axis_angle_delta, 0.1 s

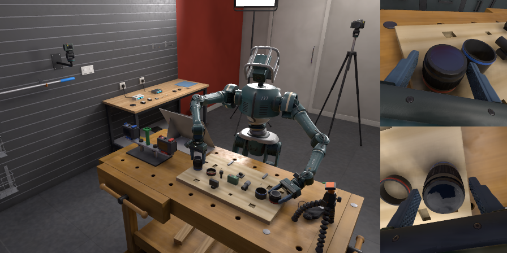R 591 -186 87, -1 0 -100, -14 -99 0, 76. L 664 319 53, 75 -58 -31, -62 -79 0, 76. Base. Camera 1886 540 969, -78 -47 -40, -51 86 -1

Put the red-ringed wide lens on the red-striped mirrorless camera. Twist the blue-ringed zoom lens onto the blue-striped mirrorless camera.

right position: 0.0 0.0 0.0; rotation: 1.00 0.00 0.04 0.1; gripper: 3.6
left position: -0.1 0.1 0.0; gripper: 3.6
base: 0.0 0.0 0.0
